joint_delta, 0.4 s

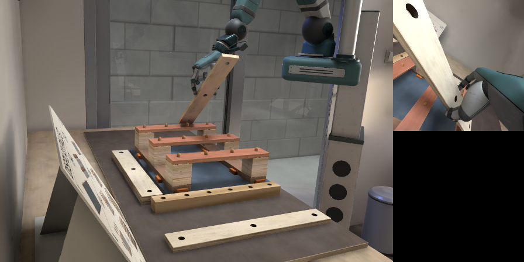R joints -50 26 131 -14 11, 352 375 259, -8 8 -99, 76 66 0, 33, tips 15 14 124, 15 79 125, 7 45 62. Torso joints 805. Base. Camera -112 1488 414, 39 -89 -24, -91 -41 5

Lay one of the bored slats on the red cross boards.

R470593481420538485t501514499i501487498m500500500
